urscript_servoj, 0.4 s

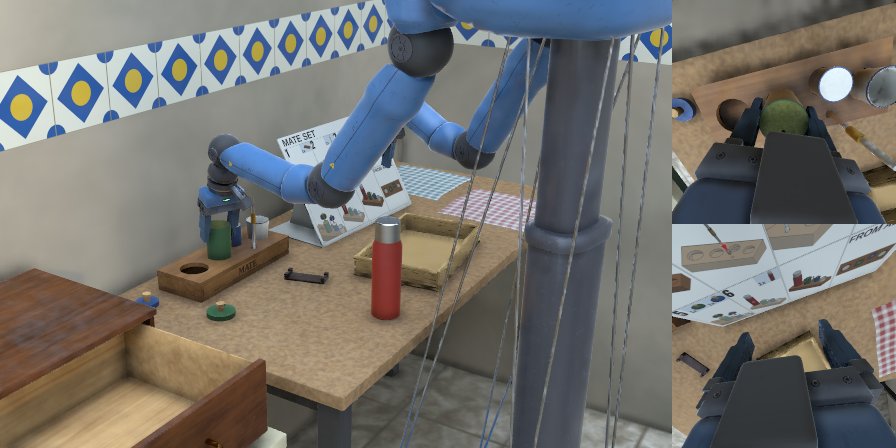R joints 5 24 90 0 -105 -2, 603 -260 179, 17 -1 -99, -5 -100 0, 94. L joints 2 29 69 4 -83 -14, 663 220 108, 25 -6 -97, -22 -98 0, 59. Torso joints 754. Base. Camera -860 1402 866, 65 -67 -36, -72 -69 0
servoj([0.0872, 0.4218, 1.5740, 0.0055, -1.8252, -0.0327]) # right
rq_move(0) # right
servoj([0.0321, 0.5009, 1.2051, 0.0671, -1.4512, -0.2505]) # left
rq_move(94) # left
set_torso([0.754])
set_base([0.000, 0.000, 0.0000])

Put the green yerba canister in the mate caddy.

servoj([0.0866, 0.4229, 1.5716, 0.0051, -1.8242, -0.0323]) # right
servoj([0.0313, 0.5005, 1.1789, 0.0674, -1.4244, -0.2512]) # left
rq_move(121) # left
set_base([0.000, 0.000, -0.0003])
